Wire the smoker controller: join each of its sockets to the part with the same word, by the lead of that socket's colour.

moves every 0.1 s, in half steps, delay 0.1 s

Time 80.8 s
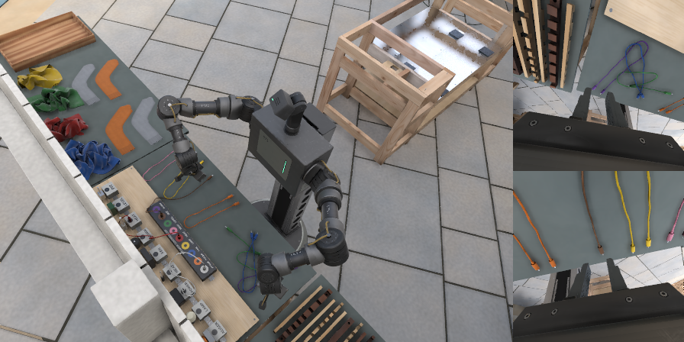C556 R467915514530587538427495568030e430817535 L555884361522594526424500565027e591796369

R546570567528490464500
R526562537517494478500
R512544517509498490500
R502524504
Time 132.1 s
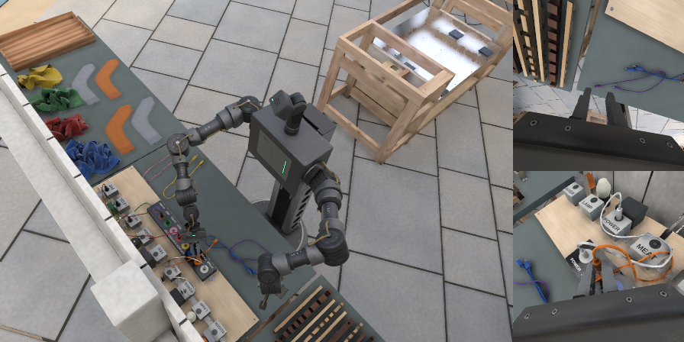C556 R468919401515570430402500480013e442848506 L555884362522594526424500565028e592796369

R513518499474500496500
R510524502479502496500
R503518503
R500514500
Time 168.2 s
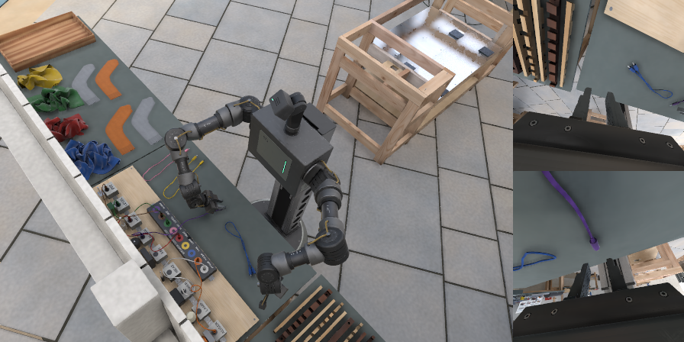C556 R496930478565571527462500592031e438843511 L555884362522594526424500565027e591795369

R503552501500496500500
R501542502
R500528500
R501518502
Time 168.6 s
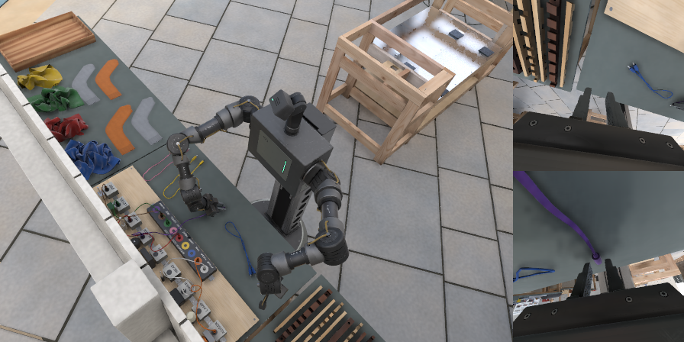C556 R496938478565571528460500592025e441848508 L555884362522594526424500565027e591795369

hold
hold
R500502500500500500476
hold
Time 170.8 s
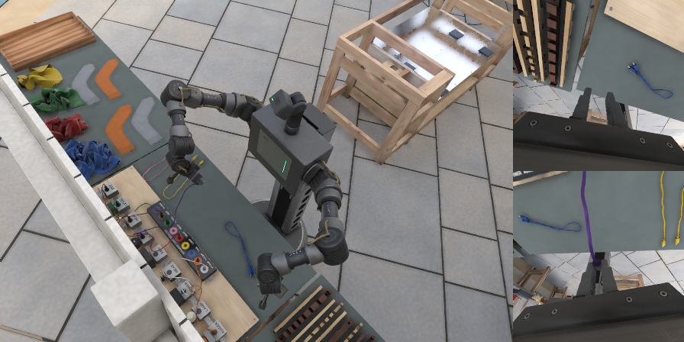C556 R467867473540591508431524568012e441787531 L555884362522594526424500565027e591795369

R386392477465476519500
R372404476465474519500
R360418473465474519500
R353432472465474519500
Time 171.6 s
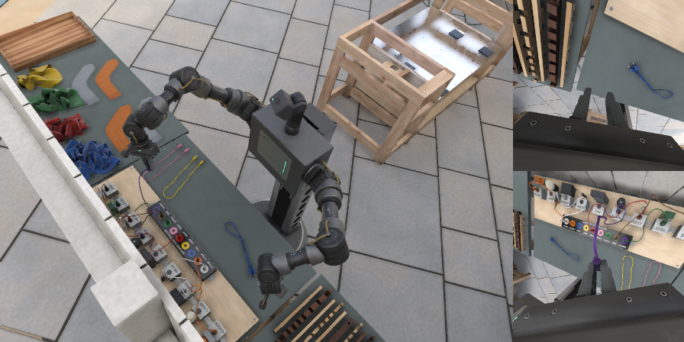C556 R416834463519594472408527527010e450773532 L555884362522594526424500565027e591795369

R428638485467476519500
R464658492467478519500
R495662498466480517500
R510660502466480517500
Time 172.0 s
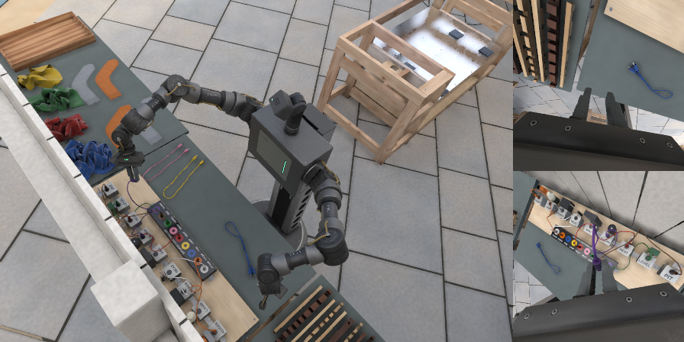C556 R400856460514588454402519505012e436792541 L554884362522594526424500565027e591795369

R524660509470480515500
R534660518471480513500
R543660529472482512500e482606571
R545652535476486510500
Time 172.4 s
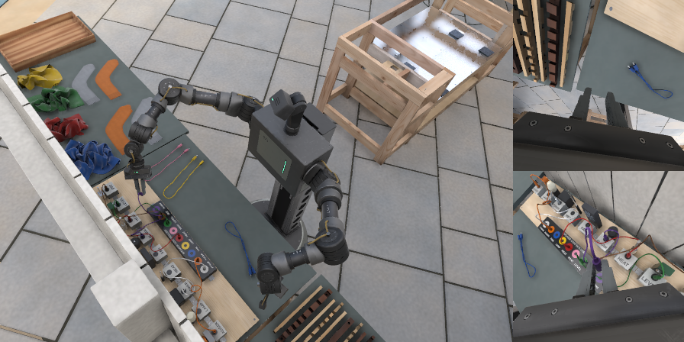C556 R403887462513578439401507489012e428814557 L555884362522594526424500565027e591795369

R541636530483490507500
R527612517491494504500
R511574506
R504544500
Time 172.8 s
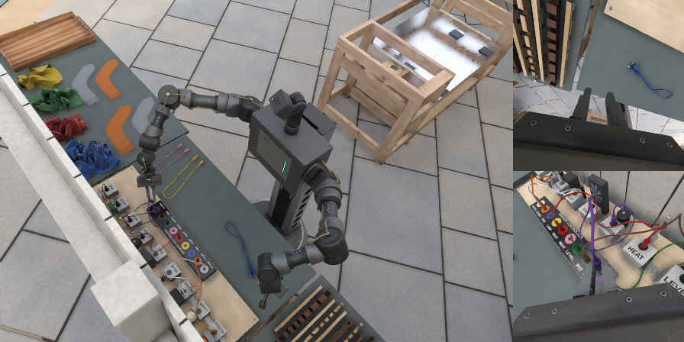C556 R410913467514571431402500480012e426831564 L555884362522594526424500565027e591795369

R503520501
hold
hold
hold
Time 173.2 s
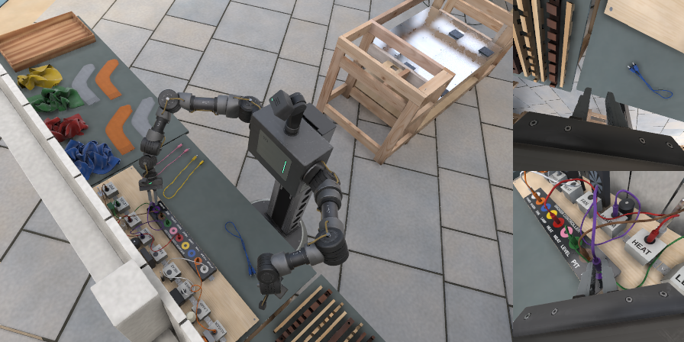C556 R411919467514571431402500480012e426835564 L555884362522594526424500565027e591795369

hold
R499504492488508498500
R499510487477518497500
R498516490472524495500
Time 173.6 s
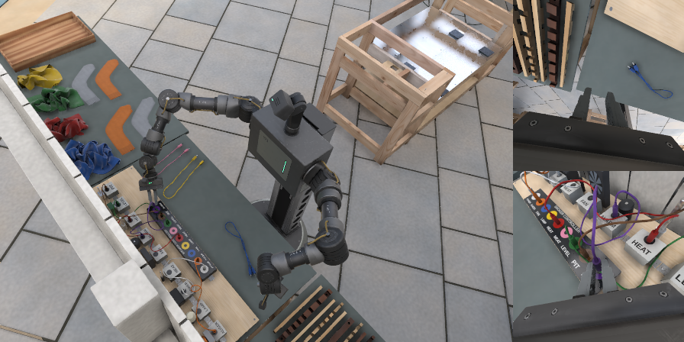C556 R411919466513569429402500482012e426836564 L555884362522594526424500565027e591795369

R497518493472528497500
R497518497482532499500
R500516500492534501500
R506508504498536501500
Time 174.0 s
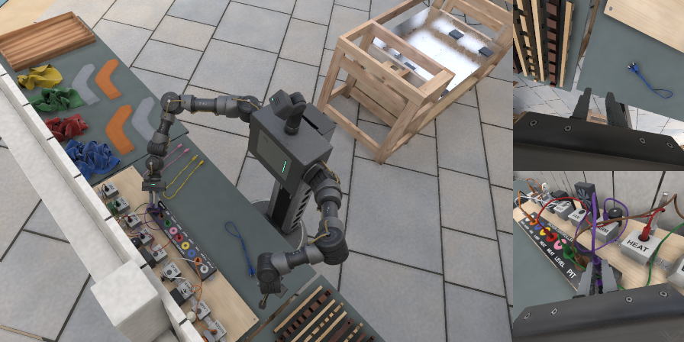C556 R410923465500557418400500500012e428846571 L555884362522594526424500565027e591795369

R515504511500536500500
R521500519500536500500
R525500524498536501500
R528500525500536500500e506512513
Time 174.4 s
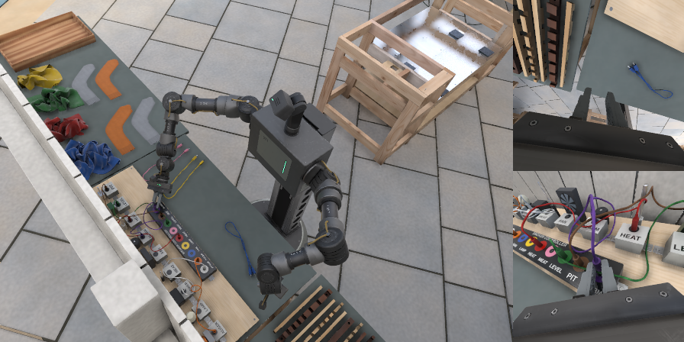C556 R412924467480556420403500525012e429849575 L555884362522594526424500565027e591795369

R525500522500536500500e504512505
R510496509500536500500e500510489
R493492494500532500500
R475486482500520500500
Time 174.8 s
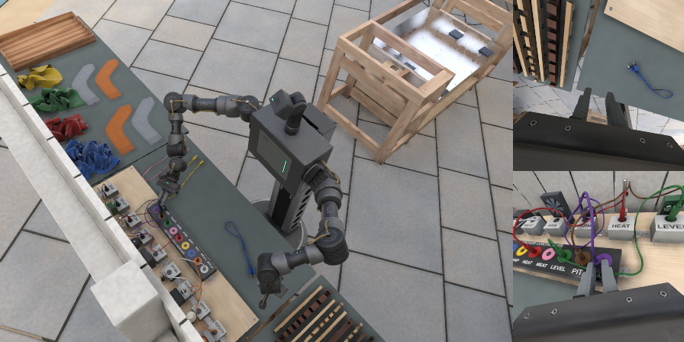C556 R417924471461556427412500548012e430852576 L555884362522594526424500565027e591795369

R467482479
R474486485
hold
R500498500
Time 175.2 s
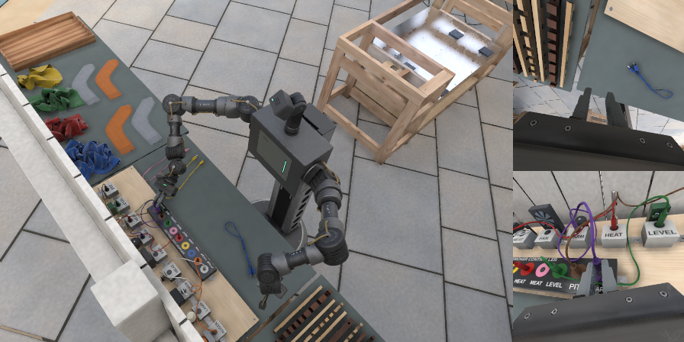C556 R411921467454556431417500555012e429851572 L555884362522594526424500565027e591795369

hold
hold
hold
R504512498
R505520496
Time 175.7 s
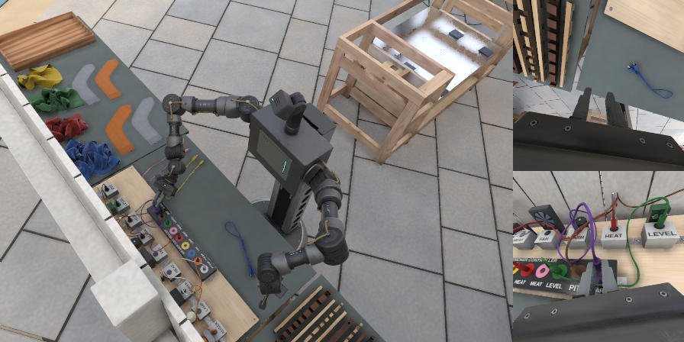C556 R411921467454556431417500555012e429850572 L555884362522594526424500565027e591795369

R505522496
R502514499
R500510500
R501510502
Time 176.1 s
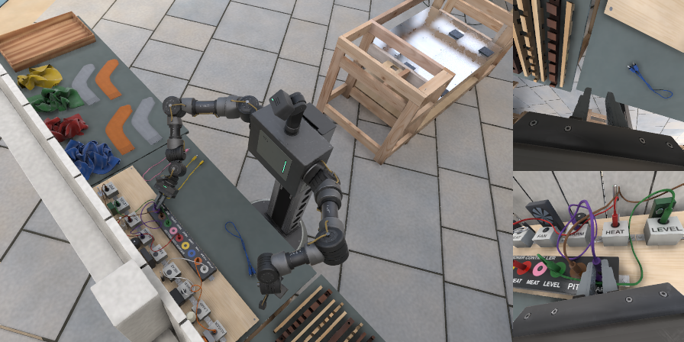C556 R412924467454556431417500555012e429853571 L555884362522594526424500565027e591795369

R501510502
R500512500
hold
hold
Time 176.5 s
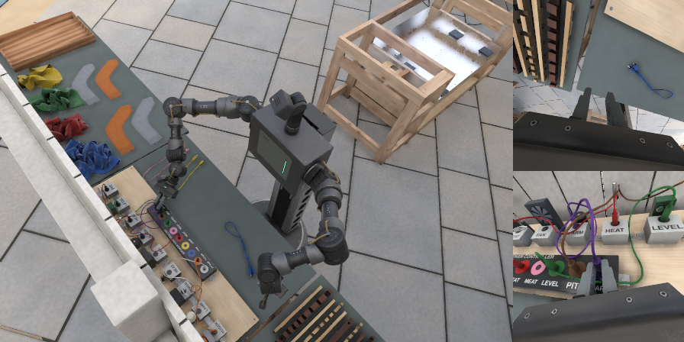C556 R412925467454555430417500555012e430854571 L555884362522594526424500565027e591795369

hold
R500516500504500498500
R500524500
R500530500506500498500
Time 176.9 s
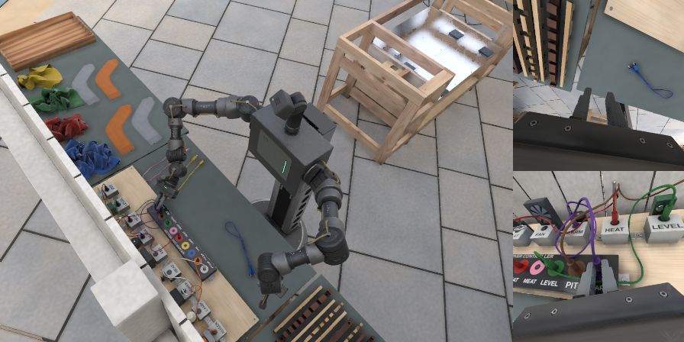C556 R412926467454555431417500555012e430854570 L555884362522594526424500565027e591795369

R500532500
R500536500
R500538500507498495500
hold
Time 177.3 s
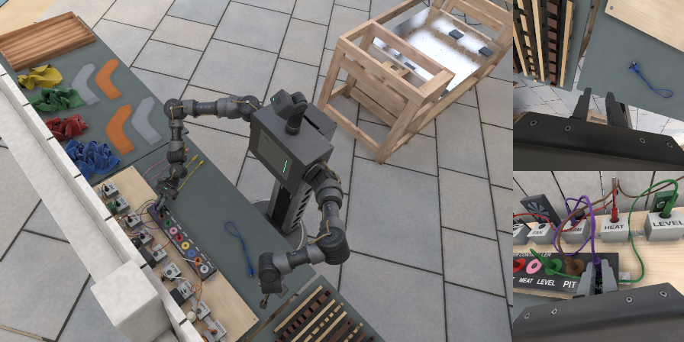C556 R412928467453555431417500556013e430856569 L555884362522594526424500565027e591795369

hold
R500520500506500498500
R500508500504500498500
R500504500
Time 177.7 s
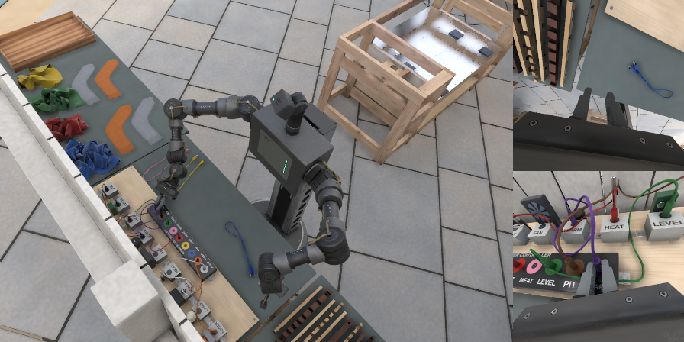C556 R412928467453555431417500556012e430856570 L555884362522594526424500565027e591795369

R500500500502498499500
hold
hold
hold
hold
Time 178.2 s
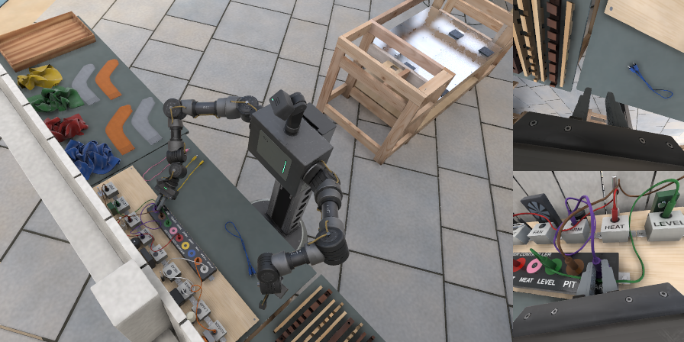C556 R412928467454555431417500555012e430856570 L555884362522594526424500565027e591795369

R500498500
hold
hold
R500498500500500500515
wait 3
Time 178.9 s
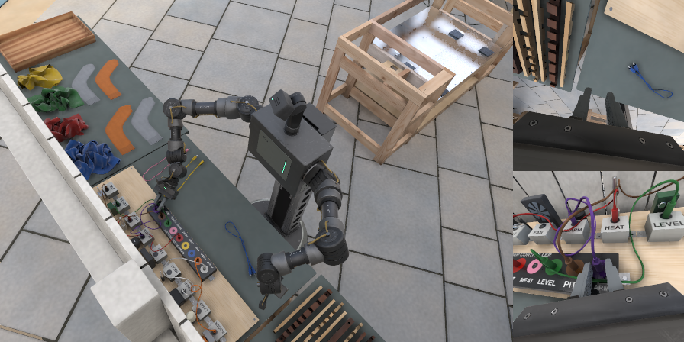C556 R412927467454555431417500555027e430855570 L555884362522594526424500565027e591795369

hold
hold
R510486513e498484510
R518468527502502499500e498472527
R526442541506504493500e498452540
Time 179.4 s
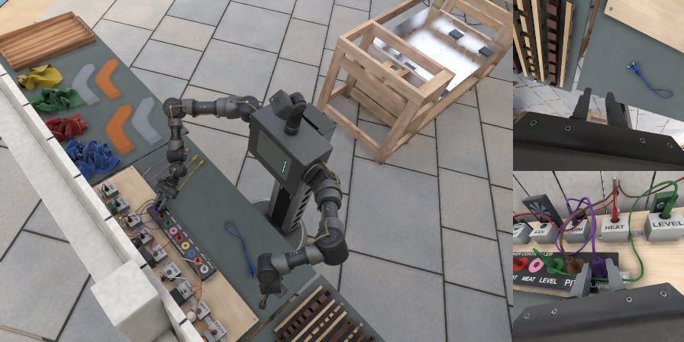C556 R413926468454556431417500555027e430855571 L555884362522594526424500565027e591795369

R531426543513506484500e493424534
R530418539522508475500e486390502
R522418536530512468500e483372470
R514422542538516462500 L495508504500504500504
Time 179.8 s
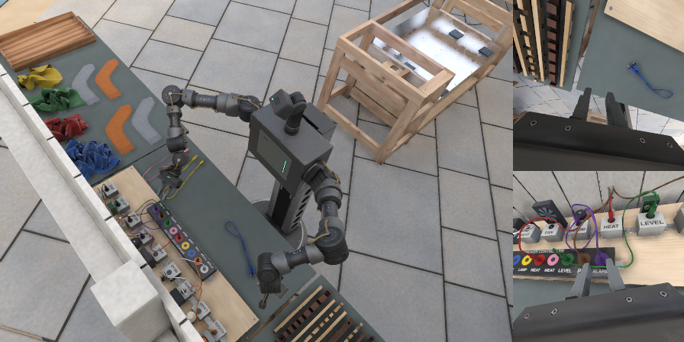C556 R419912476459567438419504559027e429841576 L555884362522594526424500565027e591795369

R508426560545520457500 L490518517500508500500
R503432579548522454500 L481526532501522502500
R499442594549522451500 L477532543501540502500
R498452601550522448500 L474538546500558504500
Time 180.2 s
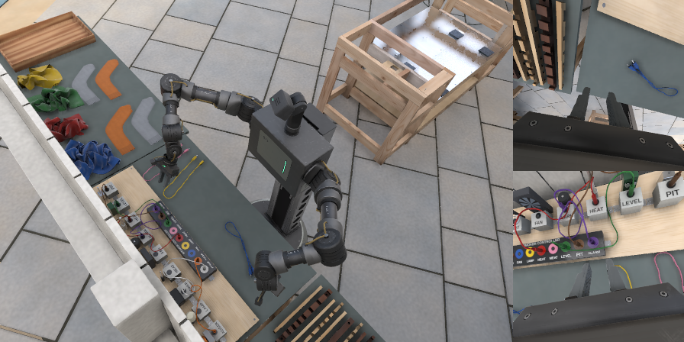C556 R421898488476590465429508570027e428818570 L552888366524594524431499572031e589796369

R498458603550522448500e511442485 L474540546500568504500
R499462605548522449500e513436475 L475540543502572504500
R496462608547520452500e516432467 L474540541502574504500
R495462605540518457500e515442463 L474538537502574504500
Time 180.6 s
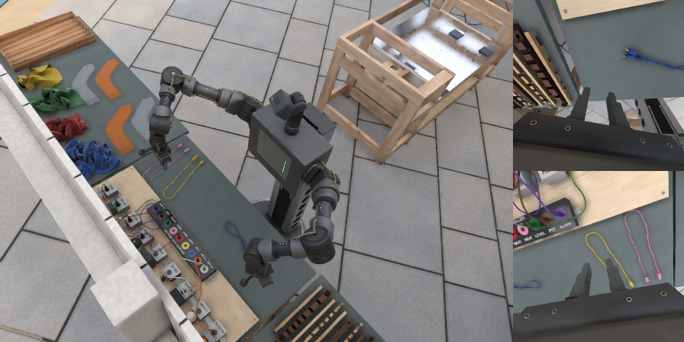C556 R420890509506600497442506581027e430806568 L547896375531594511471498596031e580797371

R494466592533516464500e514454466 L476536536502574504500e456520508
R496474571524512475500e510468472 L476536536502576504500e459524507
R497484545515506485500e507478480 L476538534502576504500e458520509
R499492522e503488488 L477540532501576506500e454514515
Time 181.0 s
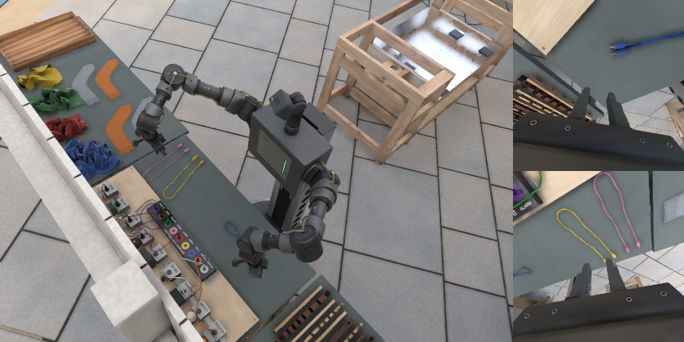C556 R419885525528595515451501587027e433797563 L542903382531595496523497597031e570800373

L477542532501574506500e458518514
L477546532502574504500e465538504
L475550533502574504500e466548502
L476556530502574504500
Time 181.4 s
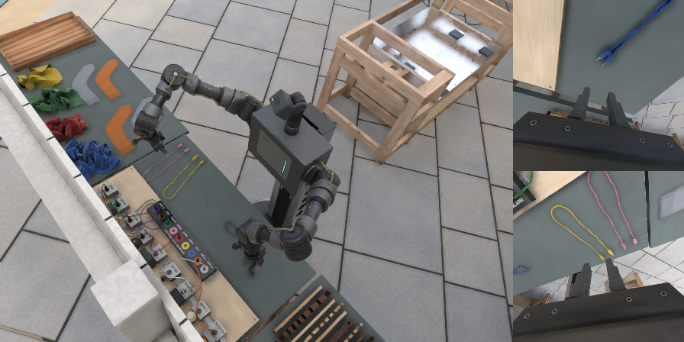C556 R419884527530594516451500587027e433796562 L538912388522596483568498573031e562804375

L477560527502574504500
L482564523502568504500e480566498
L487562516500556504500e493570490
L495552509499536503500
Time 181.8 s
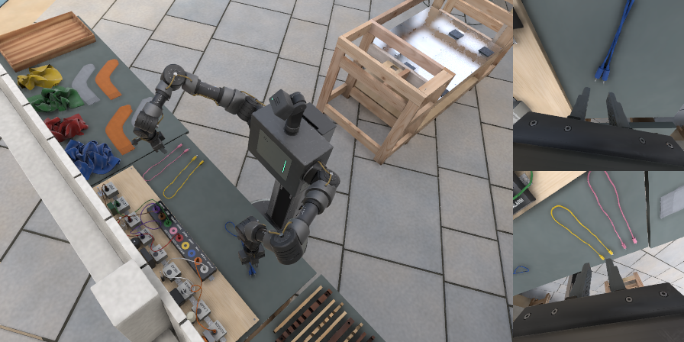C556 R419884527530594516451500587027e433796562 L533924394510597476594499533031e555815376

R502498499 L497538503501518502500
L500522500
hold
hold
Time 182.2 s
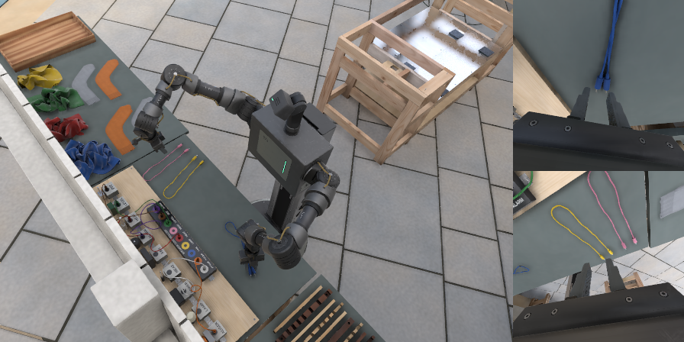C556 R419884527529594516451500587027e433795562 L533931394506597475598500522031e555823375

hold
L500500500
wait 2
L499500492500500500476
L497504484500502500500
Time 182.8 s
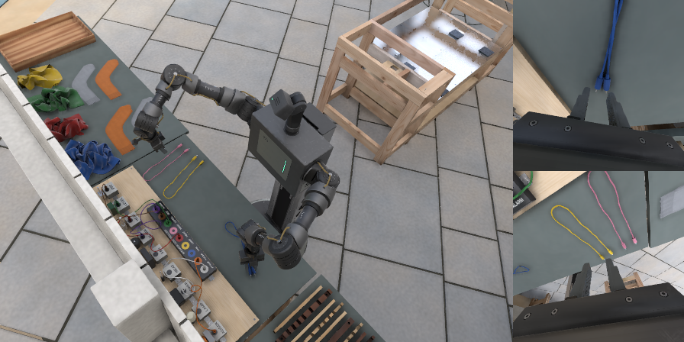C556 R419884527530594516451500587027e433795562 L533931394506597475598500522031e555823374

L497518482e515524489
L499532487e513542490
L501534493e508544492
L501528497
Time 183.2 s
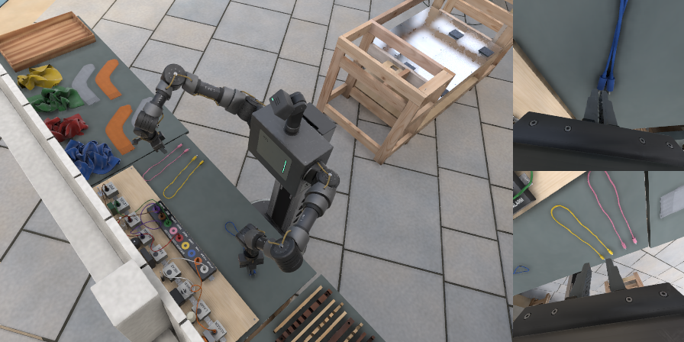C556 R419884527529594516451500587027e433795562 L532935391506597475598500521004e557827373

L498518501
L500514500
L495506489
L491506478
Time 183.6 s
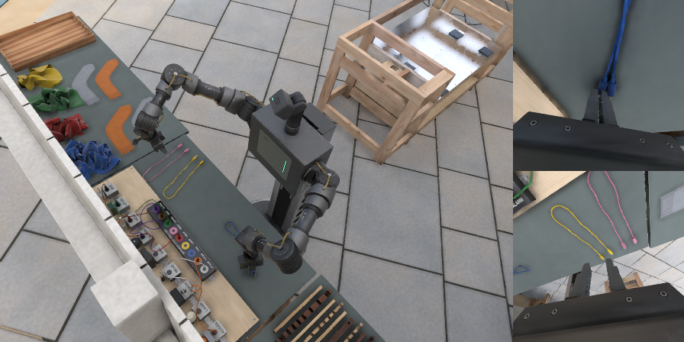C556 R419884527529594516451500587027e433795562 L532938391506597475598500521004e558832373

L486506462
L484506452
L488506457498500501500
L491502469498502501523
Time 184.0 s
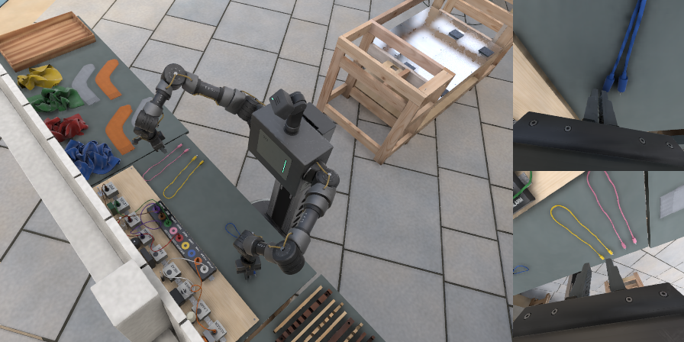C556 R419884527529594516451500587027e433796562 L529938385506597475598500521005e560831372

L496490485
L499474498500500500500
L507462525
L514460544
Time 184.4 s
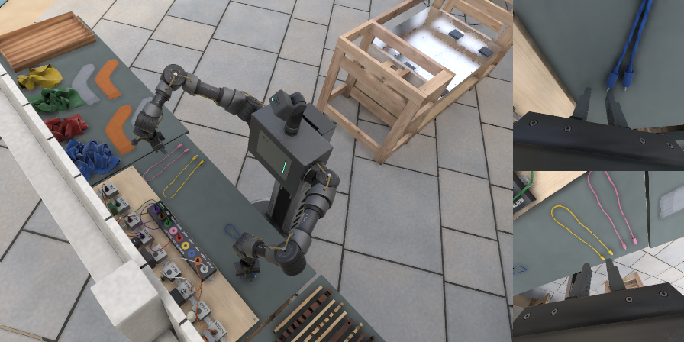C556 R419884527530594516451500587027e433795562 L529935382506597475598500520027e561830371

L511472537
hold
L501498502
hold
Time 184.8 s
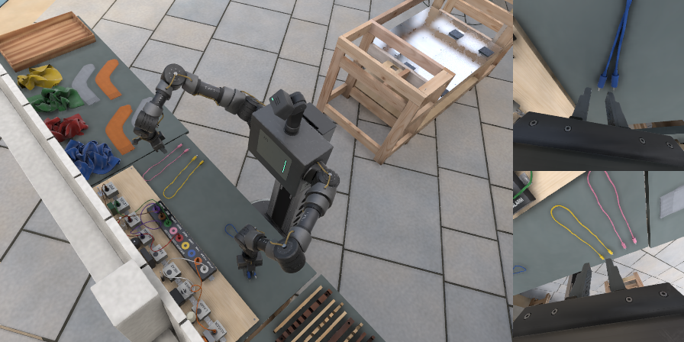C556 R419884527530594516451500587027e433795562 L530931388505597475598500520027e560826372

hold
hold
L513500505481500497479
L524500511465502493500e414506552
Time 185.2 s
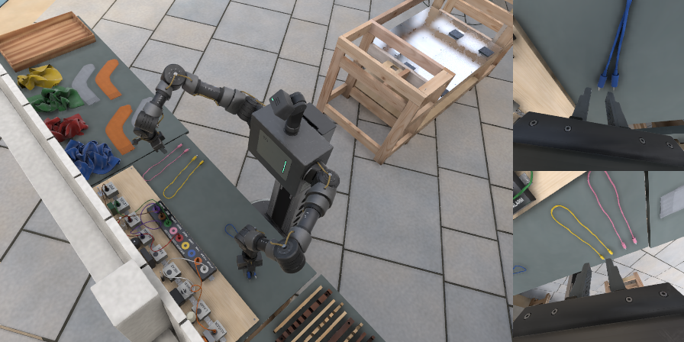C556 R419884527529594516451500587027e433795562 L531931388506596474598500521027e560826372

L529500516455504491500e379502582
L526500515457504490500e372506603
L522514510466502493500e392512598
L516528506479502496500e423526579
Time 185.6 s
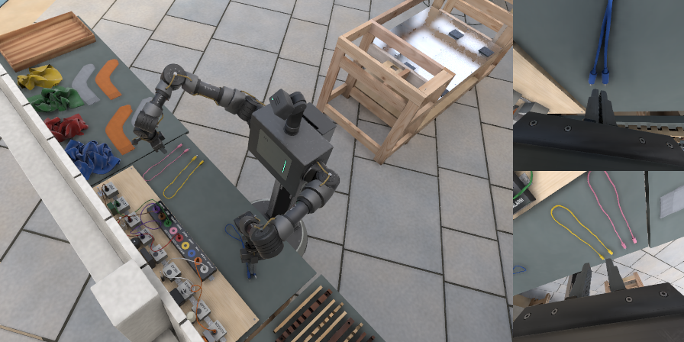C556 R419884527530594516451500587027e433795562 L536931391510585448598500518003e540827385

L509532501488500498500e454526550
L504530500e476522525
L502520499e489512511
L501514502
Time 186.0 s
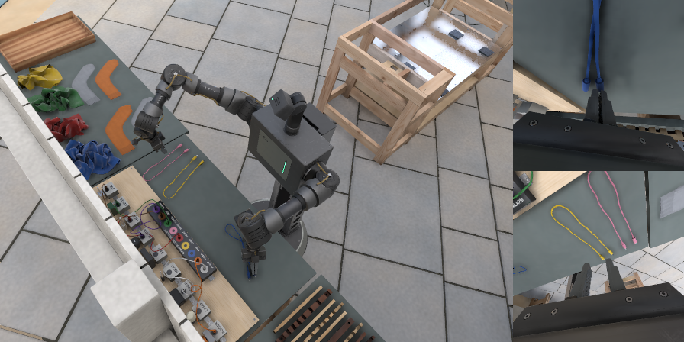C556 R419884527529594516451500587027e433795562 L537937391511581442598500518003e529831397

L509508505
L517508508
L525508513
L530508515
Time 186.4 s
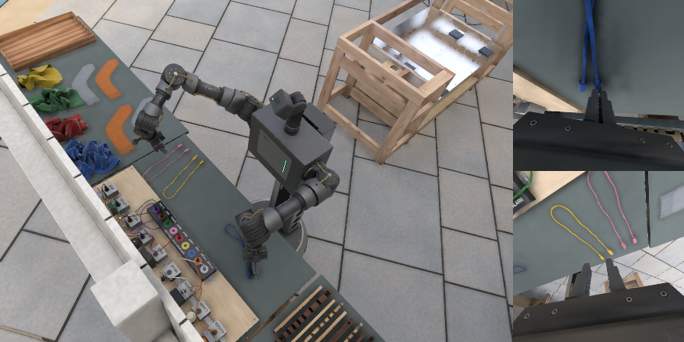C556 R419884527529594516451500587027e433795562 L539937392511580441598500518003e528832398

L528508514
L520504511502500499525
L509492505
L492476497
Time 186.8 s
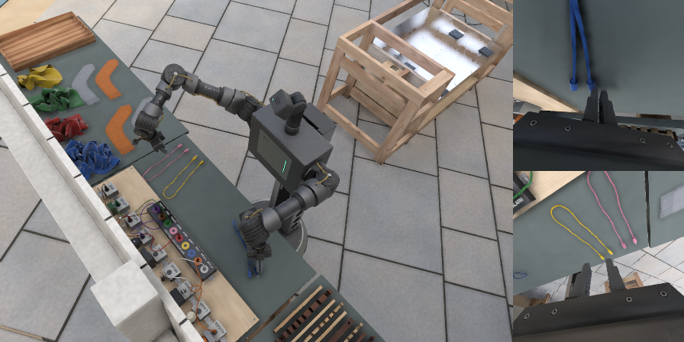C556 R419884527529594516451500587027e433796562 L544937394511580441598500518012e528834399

L449462478
L416460466
L431472471
L470488485
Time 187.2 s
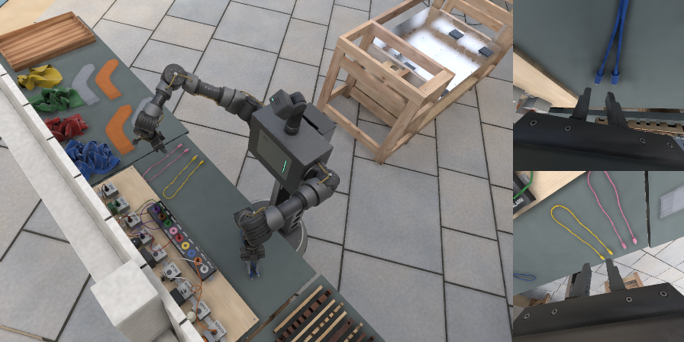C556 R419884527529594516451500587027e433795562 L533930390511581442598500519028e529826397

hold
L500500500
hold
hold
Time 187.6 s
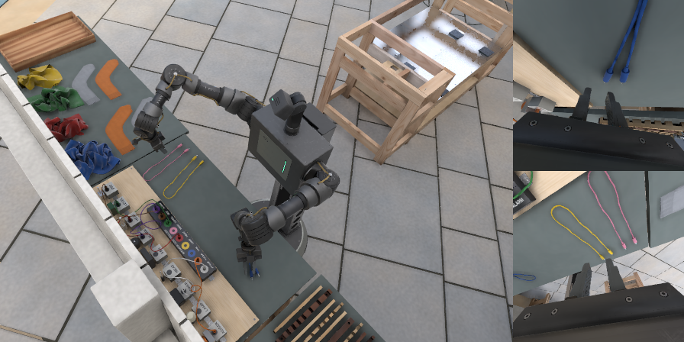C556 R419884527529594516451500587027e433795562 L531930389511581442598500519028e530824396

hold
L509508505500502500500
L517516508
L519528509
L513536505500502500497
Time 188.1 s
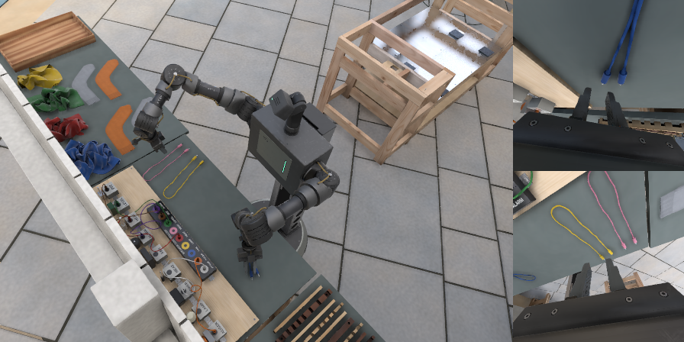C556 R419884527530594516451500587027e433795562 L533931390510581442598500518028e530826396

L505540502
L501536502
L500528500501500502497
L500518500
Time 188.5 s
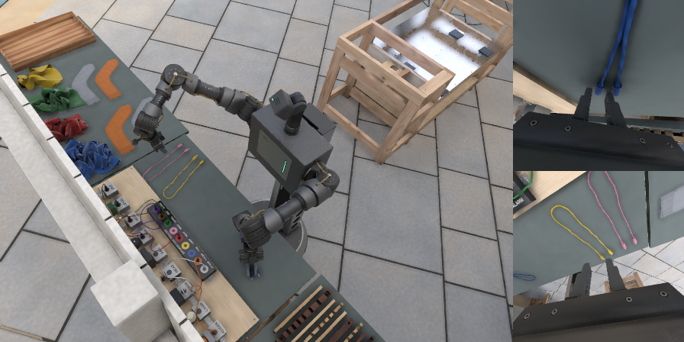C556 R419884527530594516451500587027e433795562 L534938390510581442599500517025e529833397

hold
hold
hold
L500504500502500499477
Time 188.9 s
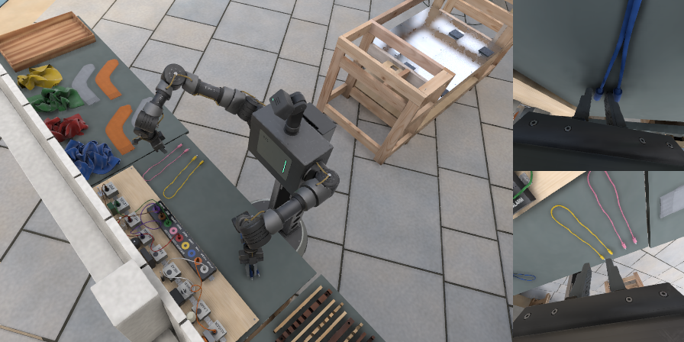C556 R419884527529594516451500587027e433795562 L534940390510581442599501517024e529835397

hold
hold
hold
hold
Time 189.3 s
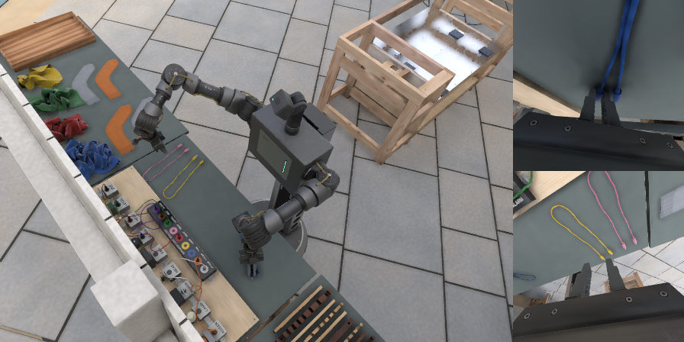C556 R419884527529594516451500587027e433796562 L535940390510581442599500517012e529835397

hold
L498478501503500501500
L499450503506498504500
L501412506517496508500
L505388511529494512500
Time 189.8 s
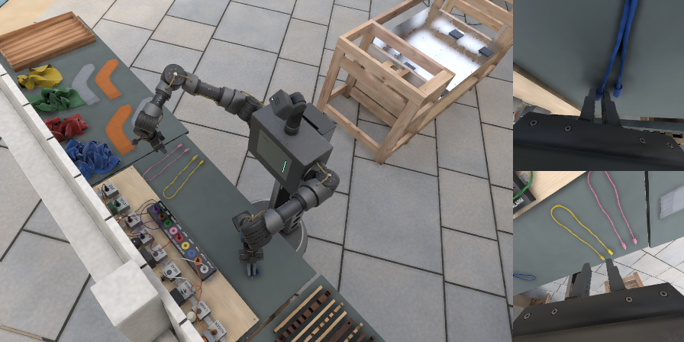C556 R419884527530594516451500587027e433795562 L534936391509582444598501517012e530830395

L503364516542494517500
L502354519550494520500e684366402
L500350520555492522500e716392410
L499350518560490522500e727420431
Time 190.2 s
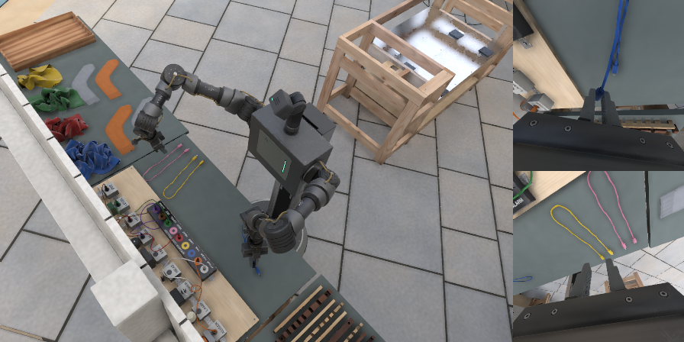C556 R419884527530594516451500587027e433795562 L534912394502594465597506522012e554804380

L498350520562492523500e719446457
L494350522563492525500e698474474
L494348522564490527500e673498487
L495350519564490527500e644516495
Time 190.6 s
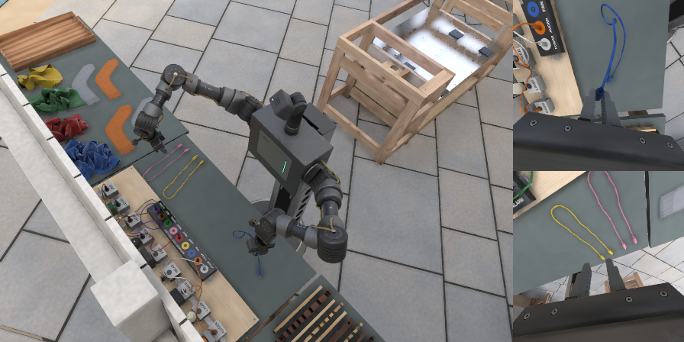C556 R419884527530594516451500587027e433795562 L534883397488599504594510531012e595792370

L494348518566490526500e620522501
L494346516565492524500
L494340516563492525500
L495340513563492525500
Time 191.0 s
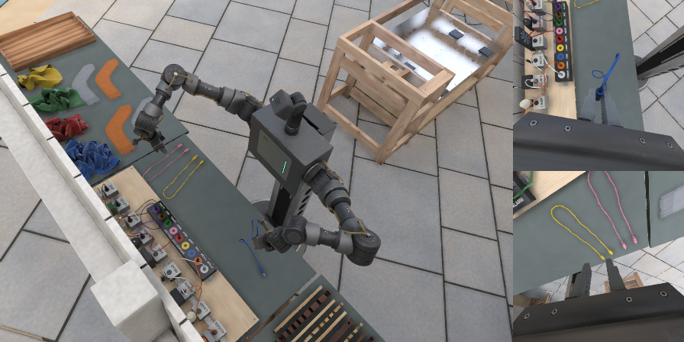C556 R419884527530594516451500587027e433796562 L533853401469585543590511543012e620795370

L496336511561492526500
L497334508560492524500
L496328506558492523500e529536496
L497332503552492519500
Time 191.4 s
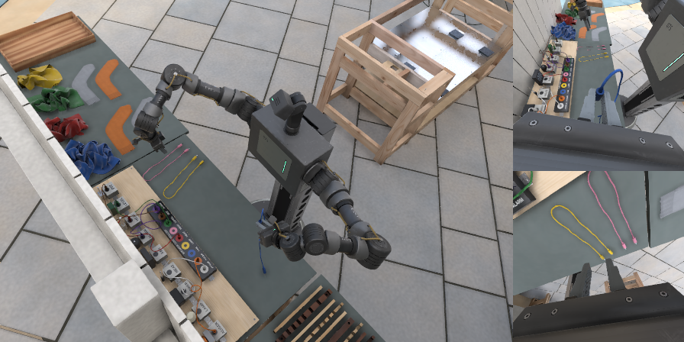C556 R419884527530594516451500587027e433795562 L532821403454555569586507551013e630803369

L499350503542494517500
L498380501530496513500
L498420501517498508500
L498452501
